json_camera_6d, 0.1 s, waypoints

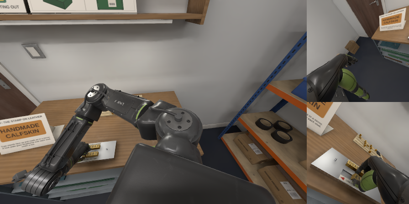R -354 267 519, -1 61 79, -12 -79 61, 6, tips 16 31 124, 16 59 126, 7 44 63, -10 42 56, -22 41 51. L -429 359 -80, 0 74 67, 94 23 -25, 96, tips 15 12 123, 21 -106 124, 4 -106 125, -13 -107 122, -28 -104 102. Base. Head -70 42. Camera 596, 0 -74 -67
{"right": {"position": [-0.354, 0.267, 0.519], "rotation": [-0.993, 0.086, -0.079, -0.116, -0.786, 0.607], "gripper": 0.006, "thumb": [0.016, 0.031, 0.124], "index": [0.016, 0.059, 0.126], "middle": [0.007, 0.044, 0.063], "ring": [-0.010, 0.042, 0.056], "little": [-0.022, 0.041, 0.051]}, "left": {"position": [-0.429, 0.359, -0.080], "rotation": [0.341, -0.633, 0.695, 0.940, 0.229, -0.253], "gripper": 0.096, "thumb": [0.015, 0.012, 0.123], "index": [0.021, -0.106, 0.124], "middle": [0.004, -0.106, 0.125], "ring": [-0.013, -0.107, 0.122], "little": [-0.028, -0.104, 0.102]}, "base": [0.000, 0.000, 0.000], "head": [-1.222, 0.738]}

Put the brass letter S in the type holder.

{"right": {"position": [-0.354, 0.270, 0.519], "rotation": [-0.993, 0.084, -0.079, -0.115, -0.765, 0.634], "gripper": 0.000, "thumb": [0.017, 0.041, 0.121], "index": [0.018, 0.048, 0.122], "middle": [0.007, 0.044, 0.063], "ring": [-0.010, 0.042, 0.056], "little": [-0.021, 0.041, 0.051]}, "left": {"position": [-0.429, 0.359, -0.080], "rotation": [0.341, -0.632, 0.695, 0.940, 0.230, -0.252], "gripper": 0.096, "thumb": [0.015, 0.012, 0.123], "index": [0.021, -0.106, 0.124], "middle": [0.004, -0.106, 0.125], "ring": [-0.013, -0.107, 0.122], "little": [-0.028, -0.104, 0.102]}, "base": [0.000, 0.000, 0.000], "head": [-1.217, 0.738]}
